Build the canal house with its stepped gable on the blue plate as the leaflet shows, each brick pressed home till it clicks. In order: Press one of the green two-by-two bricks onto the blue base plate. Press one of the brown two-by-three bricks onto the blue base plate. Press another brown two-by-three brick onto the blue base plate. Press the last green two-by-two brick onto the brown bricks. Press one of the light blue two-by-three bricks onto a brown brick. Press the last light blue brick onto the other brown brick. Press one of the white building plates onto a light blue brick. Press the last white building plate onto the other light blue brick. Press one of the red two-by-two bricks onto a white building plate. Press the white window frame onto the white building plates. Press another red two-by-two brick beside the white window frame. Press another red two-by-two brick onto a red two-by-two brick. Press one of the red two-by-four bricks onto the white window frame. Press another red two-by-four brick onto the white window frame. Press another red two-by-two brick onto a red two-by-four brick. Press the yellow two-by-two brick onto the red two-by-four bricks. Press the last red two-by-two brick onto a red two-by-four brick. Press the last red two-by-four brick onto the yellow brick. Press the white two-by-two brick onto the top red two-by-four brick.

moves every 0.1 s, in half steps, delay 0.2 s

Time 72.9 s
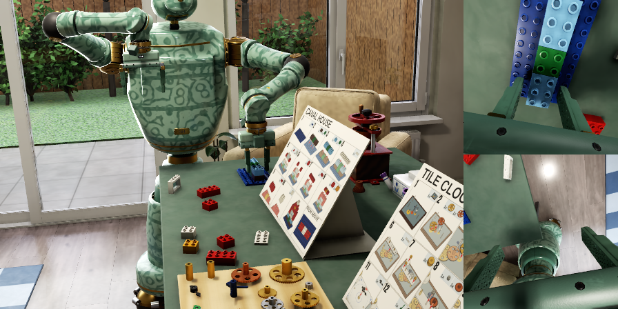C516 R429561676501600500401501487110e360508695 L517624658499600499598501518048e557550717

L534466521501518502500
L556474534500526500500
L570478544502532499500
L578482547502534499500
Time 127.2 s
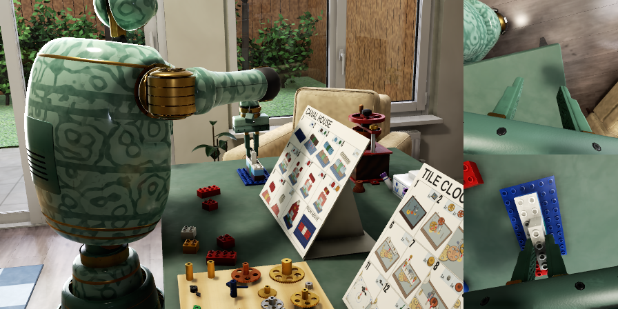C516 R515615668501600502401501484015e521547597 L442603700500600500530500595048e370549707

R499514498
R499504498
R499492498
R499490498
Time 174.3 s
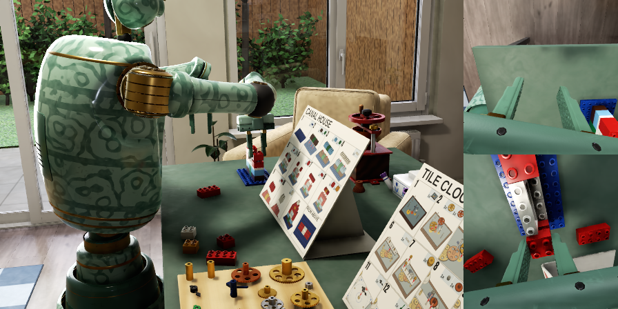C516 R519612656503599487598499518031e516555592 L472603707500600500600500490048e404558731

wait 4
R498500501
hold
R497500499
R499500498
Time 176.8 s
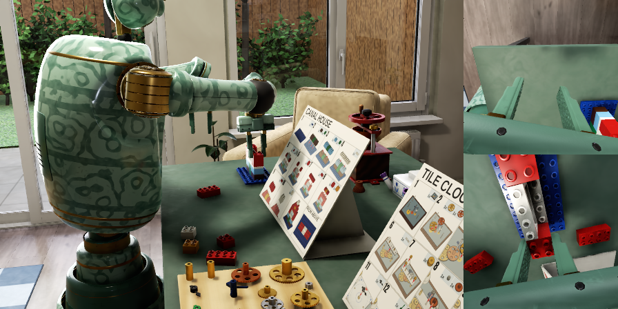C516 R519612656503599487598500518031e516553592 L472603707500600500600500490048e404558731

hold
hold
hold
R499496498 L500500496
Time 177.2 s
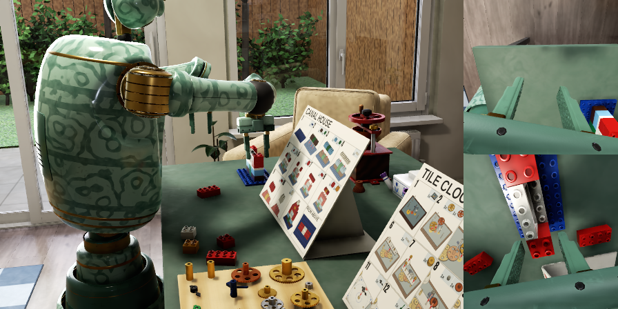C516 R519613656503599487598500518049e516554592 L472603707500600500600500490048e404558731

R499476498 L502504478500508500500
R500454496 L504510455500516500500
R505446479502494499500 L508516431500524500500
R510450458503486501500 L509518413500530500500
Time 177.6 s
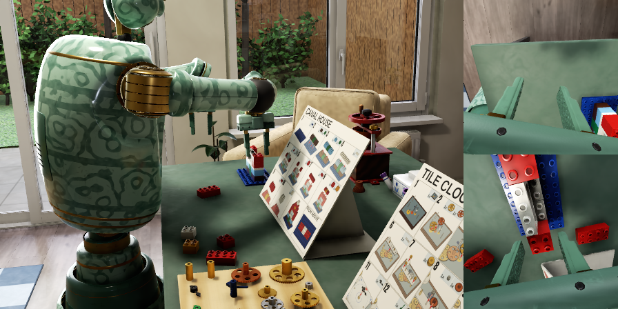C516 R519608656503599487598499518049e517551591 L473605702500600500599500484048e407560731

R515452434503482503500 L511520401500534500500
R518454418503480503500 L511524399500536500500
R519456409503478501500 L511524395498536501500
R519462405501478502500 L511522395498536501500
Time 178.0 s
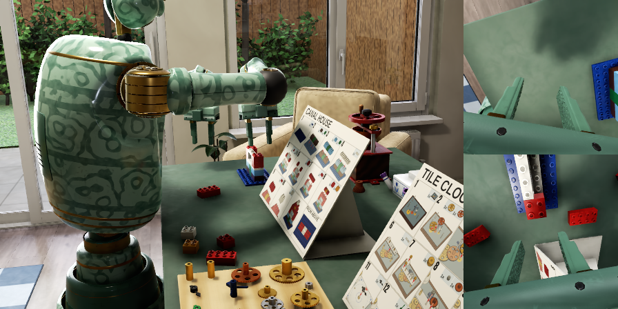C516 R522597643504599490595499530049e526545577 L475610682500600501592500460048e420567727

R521468404501478504500 L510524398500536500500e576542454
R523472403501478504500 L510524398500536500500e575544445
R520480402501478504500 L510524398499534498500
R520488400501478504500 L513524399499534498500
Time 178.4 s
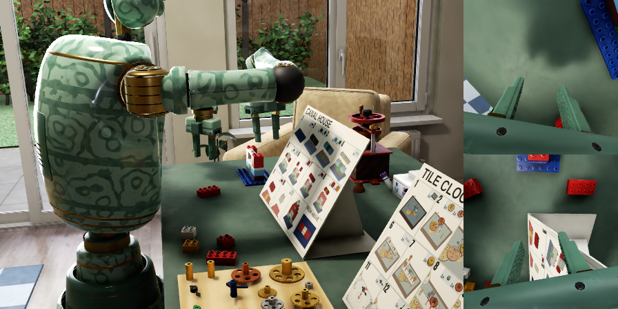C516 R526590622505600493589499546049e533540555 L477615659500600501577501437048e437576717

R521492398501478504500 L511522401498534501500
R523492397503476503500 L509520407498532501500e554532428
R522492400503476503500 L507516424499526498500e538530438
R520488400501478504500 L505512447499520498500
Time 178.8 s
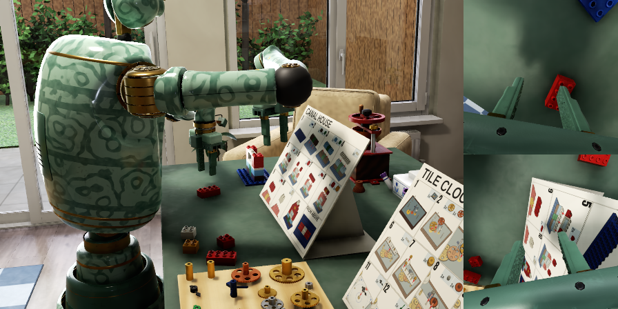C516 R531588600504600497580499561049e532538530 L479620637499600500559501419048e452583701

R522484400501478504500 L502506471
R522480400501478504500
R518482403501480504500
R518484412501480504500 L498500501
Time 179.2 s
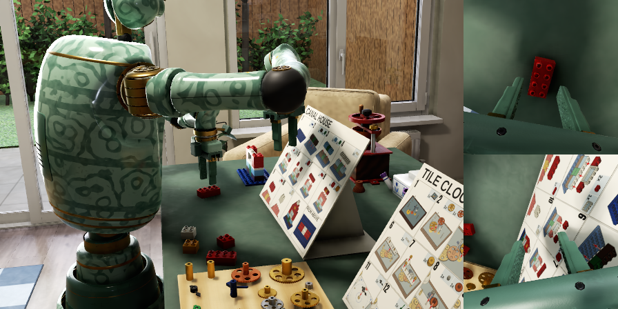C516 R535584578502600499568499573049e524536508 L480622629500600500551500414048e456585695

R515494428499484503500
R511502451499488503500
R505504474
hold
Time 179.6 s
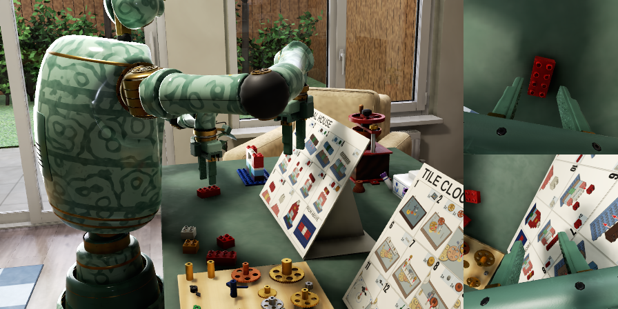C516 R538583562500600500558500581049e515536495 L480622629500600500551500414048e455585695

R500500500
hold
hold
hold
L498516501
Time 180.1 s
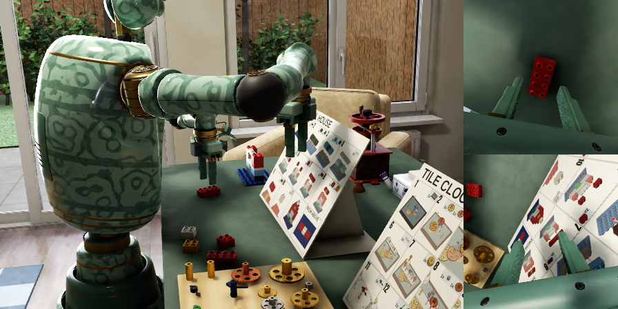C516 R538583561500600500558500581049e515536494 L480622629500600500551500414048e455585695

L498534501
L499542498
L499538498e469538486
L498522501e479524491
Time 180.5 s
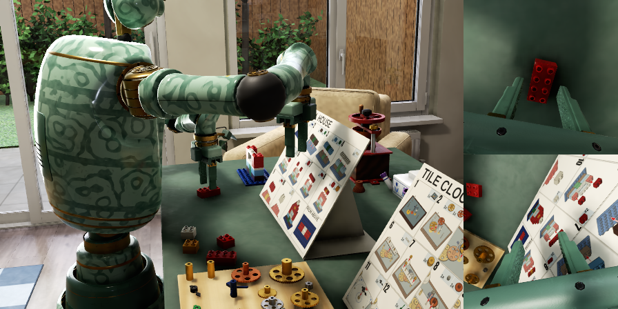C516 R538583561500600500558500581049e515536494 L480628629500600500552500414048e452590694

L498506501
hold
L500498500499502498460
L499498498499502498460
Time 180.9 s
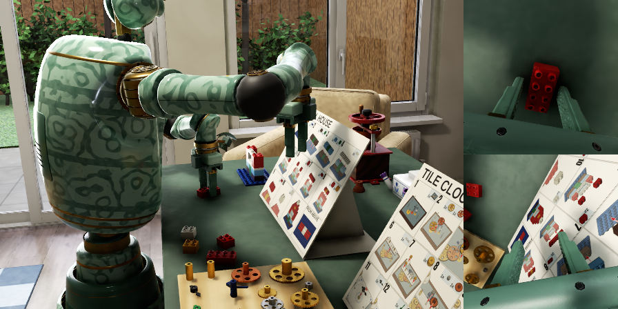C516 R538583561500600500558500581049e515536494 L480631630500600500552500414048e449593693

L497500499500500500460
hold
L500496500
L501482502500496500500
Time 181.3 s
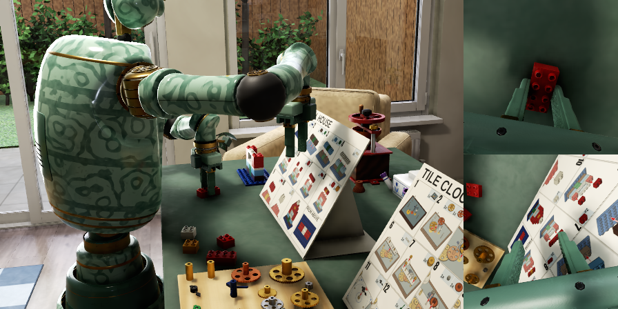C516 R538583561500600500558500581049e515536494 L480631629501600500551500414030e449593693

L501464504500490500500
L505448509500480500500
L513440517500470500500
L522442528501466502500
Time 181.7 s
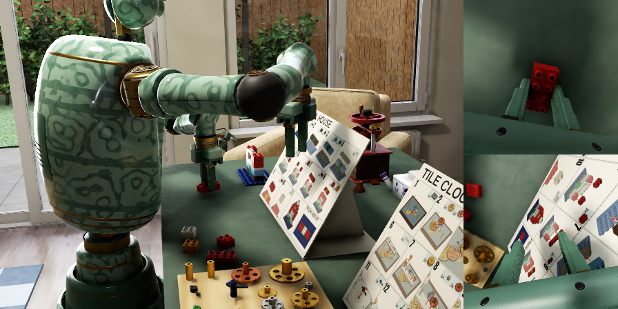C516 R538583561500600500558500581049e515536494 L481624630501600500558499419030e454587696

L530446538501464502500e516446530
L535452547500462500500
L536460550500464500500
L540466553500464500500
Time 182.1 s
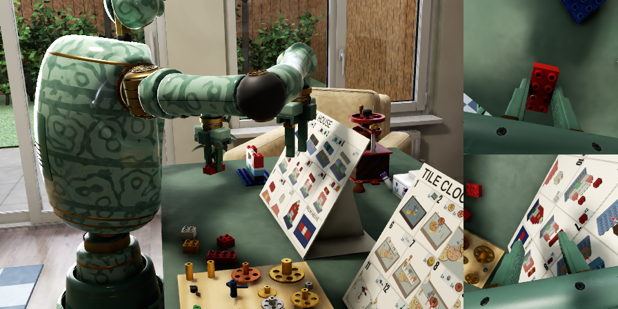C516 R538583561500600500558500581049e515536494 L487612638500600500578500437030e457574702

L540470555500464500500
L540476555502464499500
L541480557502464499500e490482519
L544484558502464499500
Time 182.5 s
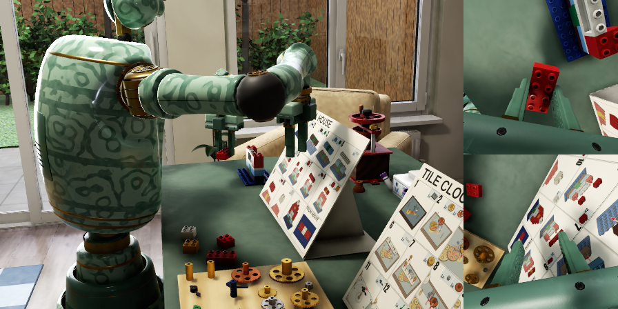C516 R538583561500600500558500581049e515536494 L496606650500600500592500461030e456566709

L543492561500464500500
L544496560501464497500
L544498560501464497500
L540500555502466499500
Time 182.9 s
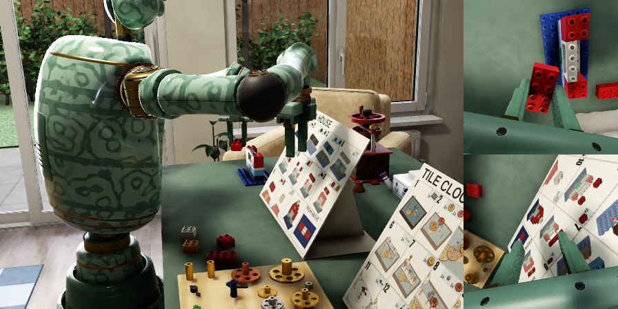C516 R538583561500600500558500581049e515536494 L506603663500600500599500488030e454563712

L537504552502468499500
L528510541501474497500
L519512527499482498500e499514496
L509508514500490500500
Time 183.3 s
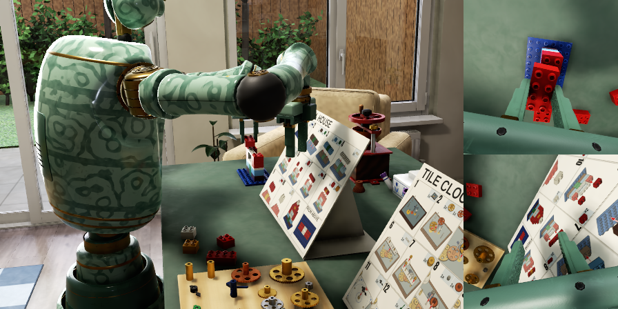C516 R538583561500600500558500581049e515536494 L514604674500600500599500512030e454562712

hold
R499498498
hold
hold
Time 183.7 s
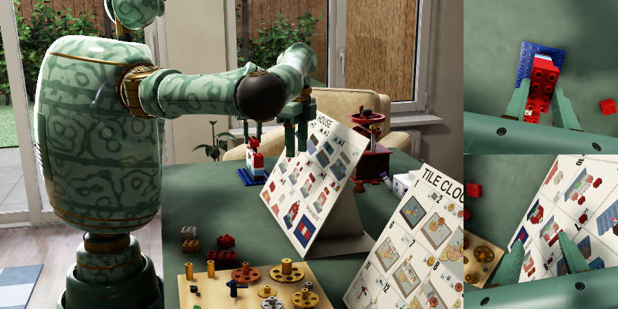C516 R538583561500600500558500581049e515536494 L516606676500600500599500516030e454564712

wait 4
L500502494
L499506492
L498508494
L497506499
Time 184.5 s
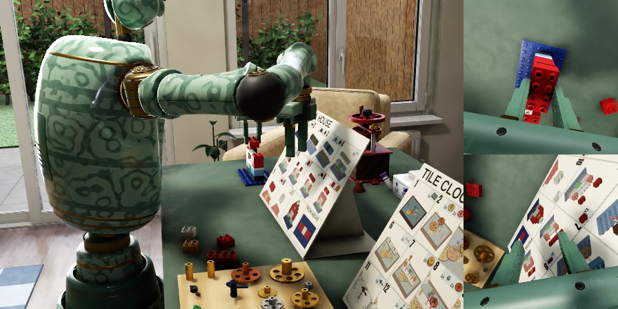C516 R538583561500600500558500581049e515536494 L516606675500600500599500516030e454564711

L499504498
hold
hold
L501500502
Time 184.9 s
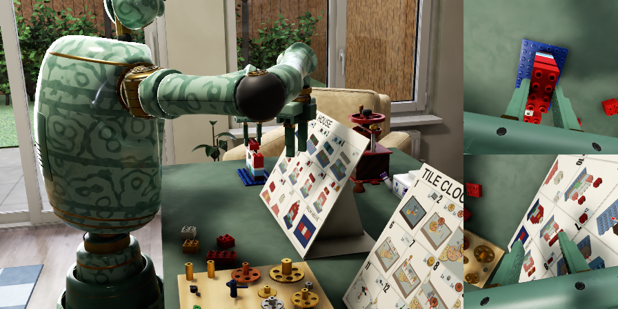C516 R538583561500600500558500581049e515536494 L516607675500600500599500516030e454565711

L499500503
hold
hold
L497500499
hold
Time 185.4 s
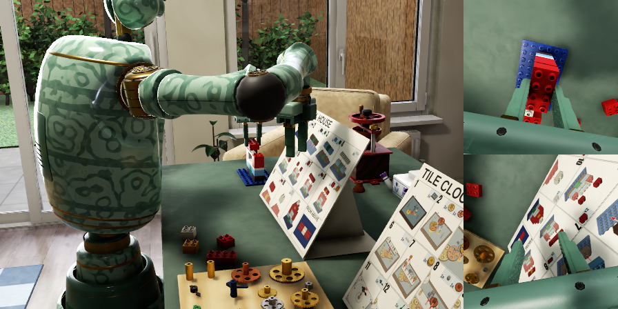C516 R538583561500600500558500581049e515536494 L516607675500600500599500516030e454565711

L499500498
L499504498
L500510500
L500516500
L498522501
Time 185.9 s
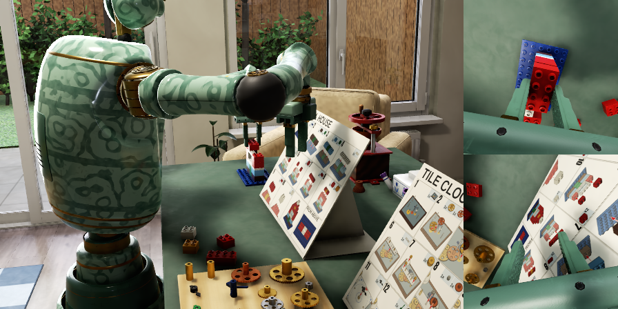C516 R538583561500600500558500581049e515536494 L515608675500600500599500516030e454565711

L498520501498500501500
L498516501
L498504501
L500492500
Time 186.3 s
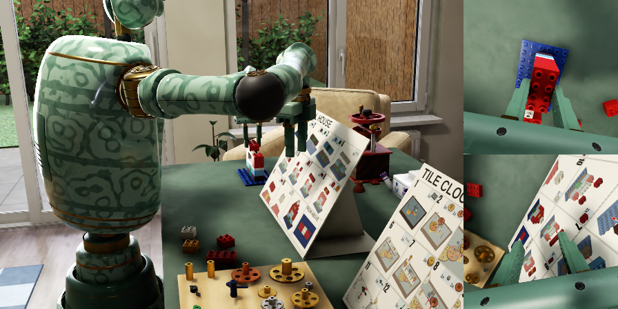C516 R538583561500600500558500581049e515536494 L515608675500600500599500516030e454566711

L500490500
hold
L497496499
hold
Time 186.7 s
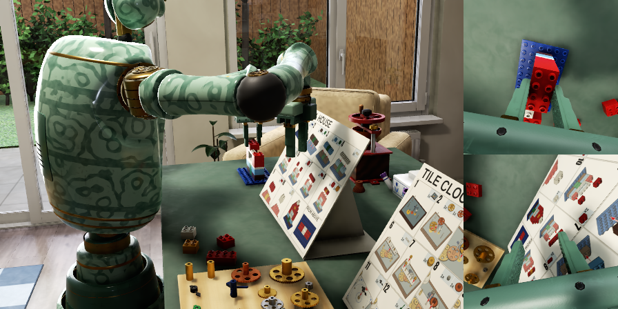C516 R538583561500600500558500581049e515536494 L516607675500600500599500516030e454565711

hold
L500502500
L500506500499500498518
hold
L497500499
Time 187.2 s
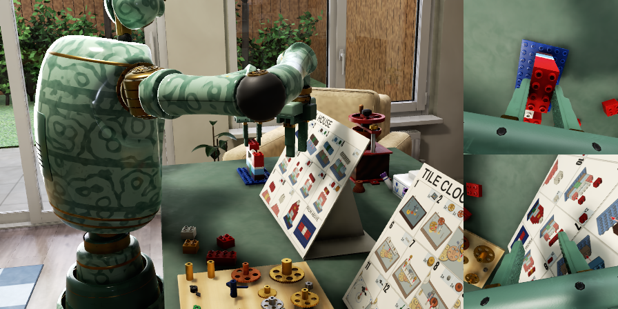C516 R538583561500600500558500581049e515536494 L516608675500600500599500516030e454566711

hold
L500496500
L500476500
L499458496500502500500
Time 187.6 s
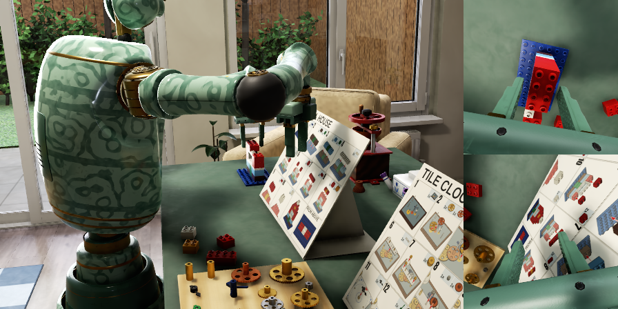C516 R538583561500600500558500581049e515536494 L515608675500600499599500516048e453566711

L502458482500512500500
L506470466501520502500
L509480450501528502500
L510486436500534500500e534502466
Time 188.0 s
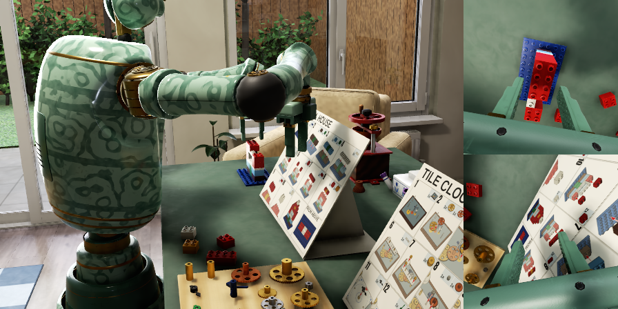C516 R538583561500600500558500581049e515536494 L516601672500600499599500510048e457560711

L510488432500534500500e534506461
L510492430500534500500
L510494432500536500500
L510496432500534500500
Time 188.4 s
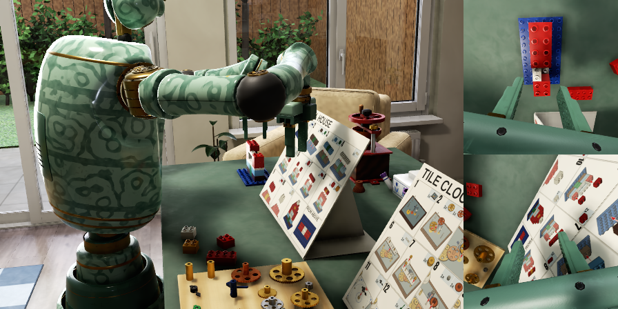C516 R538583561500600500558500581049e515536494 L518598658500600500599500486048e465560702

L510496432500534500500
L510496430499536498500
L510496430499536498500
L510496432500534500500e525510443
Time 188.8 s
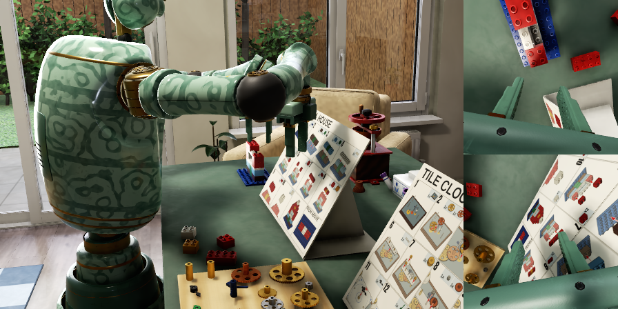C516 R538583561500600500558500581049e515536494 L520597643500600500591501460048e472560692

L510496432500534500500e524510439
L510496432498534501500e520506441
L510494436500532500500e518504440
L509496441499530498500e513504446
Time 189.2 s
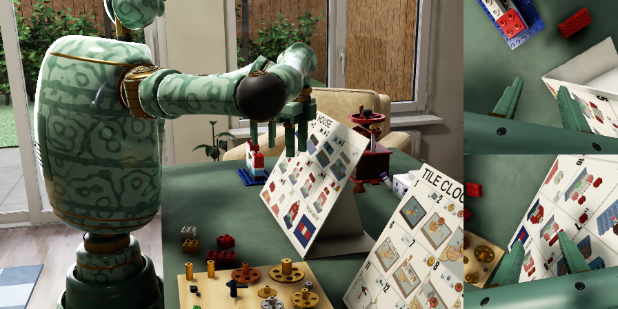C516 R538583561500600500558500581049e515536494 L522596628500600500577500437048e477561678

L507498452499524498500e511496462
L503498464499516498500e510488475
L502496482500510500500e504490488
L500498496e501496497
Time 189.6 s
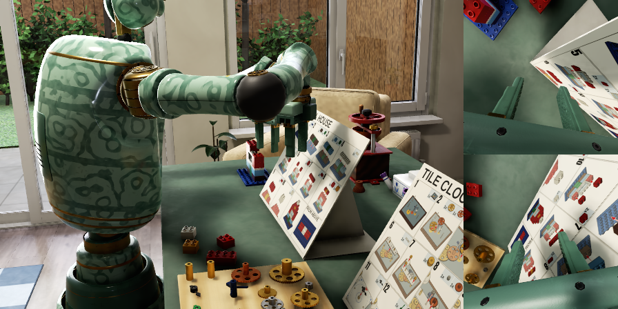C516 R538583561500600500558500581049e515536494 L524596616500600500563500422048e480560669

hold
hold
hold
B499500494
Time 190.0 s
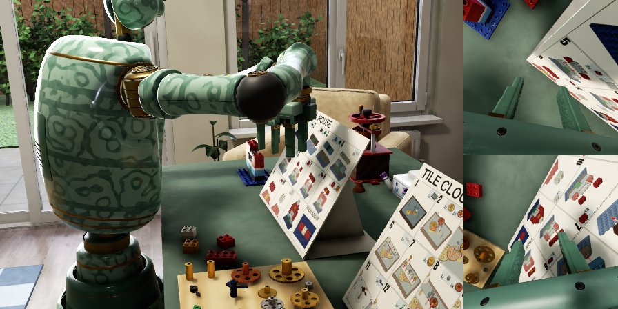C516 R538583561500600500558500581049e515536494 L524596614500600500560500420048e480560668

B498499484
B496499472
B494498462
B492498451
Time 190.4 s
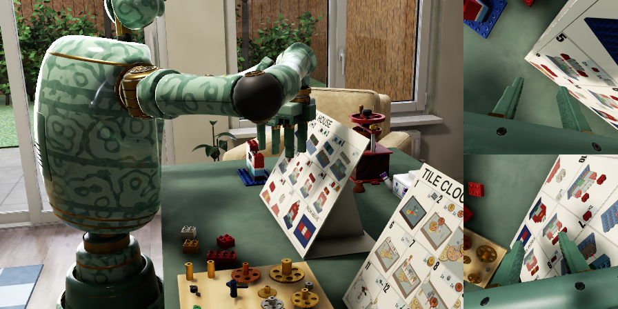C516 R537583557500600500561500579049e509536489 L525596610500600500558500418048e483560665

B491498443
B491497435
B490497431
B489497426
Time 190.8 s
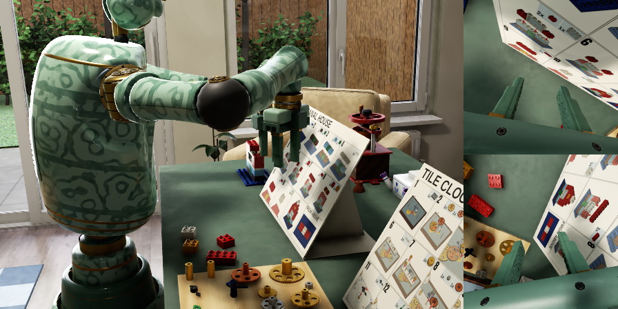C516 R527583535500600500572500569049e488536471 L523596590500600500544500410048e491560649

B489497425
B488497424
B488497424
B489497428
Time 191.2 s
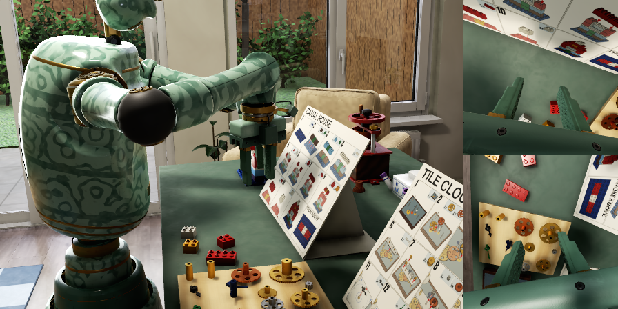C516 R507583506500600500586500551049e454536453 L516596561500600500523500403048e498560625

B490497433
B491498440
B492498447
B494498456
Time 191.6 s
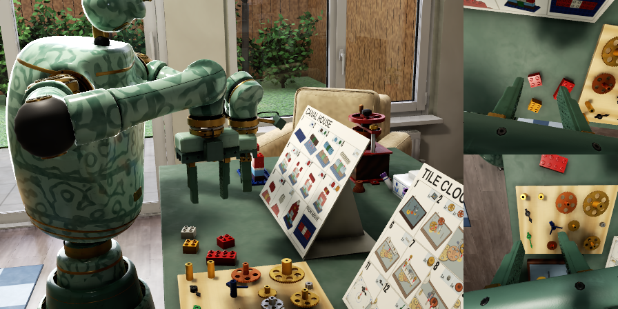C516 R483583484500600500595500531049e420536444 L503596535500600500501500400048e500560603

B495498466
B497499476
B498500488
hold
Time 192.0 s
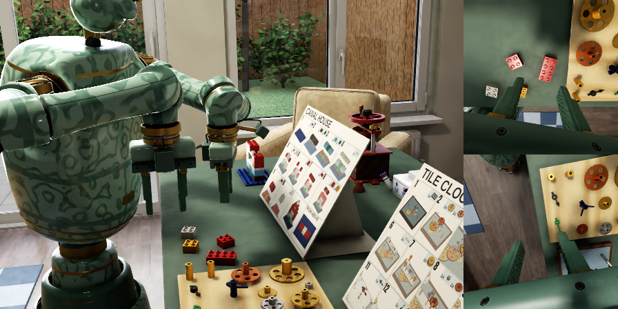C516 R467583474500600500598500519049e402536442 L494596522500600500489500401048e499560592

hold
hold
hold
L498516501
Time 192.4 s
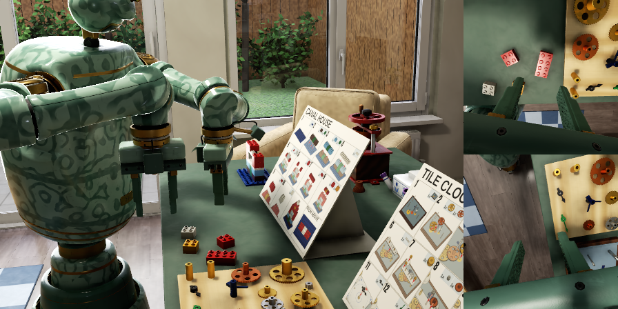C516 R465583474500600500598500518049e401536442 L493596522500600500487500401048e499560591

L498536501
L497556499
L497568497
L495574498500502500500
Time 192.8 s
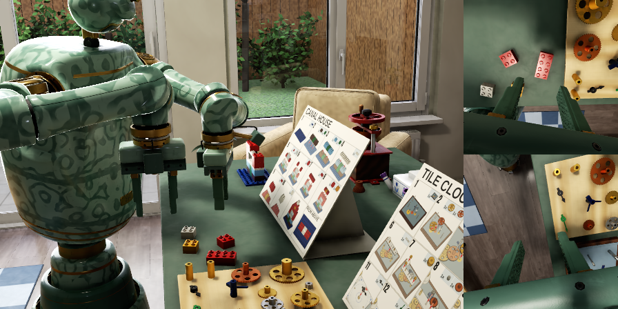C516 R465583474500600500598500518049e401536442 L493601521500600500488500401048e497565592

L496572500
L497560499e476546505
L497542499
L498522501
